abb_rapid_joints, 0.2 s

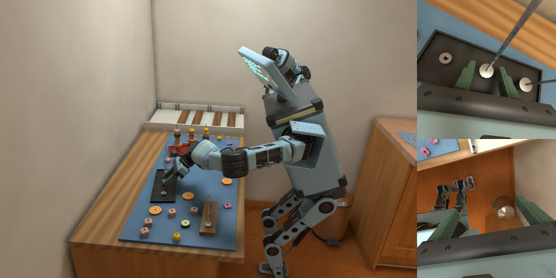R joints 88 119 -9 134 -37 116 -142, 157 -396 1195, 0 0 -100, 1 -100 0, 110. L joints 121 42 -111 104 -140 68 96, 638 251 928, 70 19 -69, 27 -96 2, 42. Torso joints 418. Base. Camera 338 1461 1761, 8 -89 -45, -99 -10 2
T_ROB_R: MoveAbsJ [88.0,118.5,-8.7,134.0,-36.6,115.6,-142.1], vmax, fine, tool0;
T_ROB_R: g_MoveTo 110.0;
T_ROB_L: MoveAbsJ [120.8,42.1,-110.8,104.3,-140.0,68.4,95.5], vmax, fine, tool0;
T_ROB_L: g_MoveTo 42.5;
Set_torso [417.8];
Set_base [0.0,0.0,0.0];

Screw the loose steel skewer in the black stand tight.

T_ROB_L: MoveAbsJ [120.7,42.2,-110.7,104.2,-140.0,68.2,95.4], vmax, fine, tool0;
T_ROB_L: g_MoveTo 2.5;
Set_base [-0.1,0.0,0.0];
